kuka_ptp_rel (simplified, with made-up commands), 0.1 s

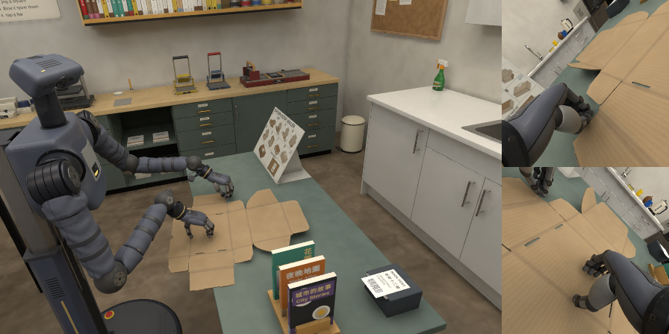R joints 9 12 -48 112 -13 -84 48, 426 -25 817, 1 0 -100, 100 1 1, 52, tips 16 13 124, 21 80 125, 4 80 125, -12 81 122, -27 83 109. L joints 18 32 -26 89 45 -42 -12, 589 202 814, 21 -12 -97, -84 48 -24, 0, tips 14 -43 122, 22 -51 126, 4 -50 125, -12 -51 122, -28 -53 109. Torso joints 748. Base. Camera 390 -1094 1664, 22 86 -47, 96 -27 -6

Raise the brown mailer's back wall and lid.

R: PTP_REL {A1 0.13, A2 0.80, A3 0.21, A4 0.41, A5 1.60, A6 0.66, A7 -1.15}
R: GRIP(51.7)
L: PTP_REL {A1 -1.94, A2 -0.08, A3 1.36, A4 2.00, A5 -2.59, A6 -0.46, A7 2.90}
L: SET_thumb({thumb_x 0.2, thumb_y -3.7, thumb_z -1.4})
L: SET_index({index_x -0.5, index_y 1.4, index_z -0.7})
L: SET_middle({middle_x -0.2, middle_y 2.0, middle_z -0.5})
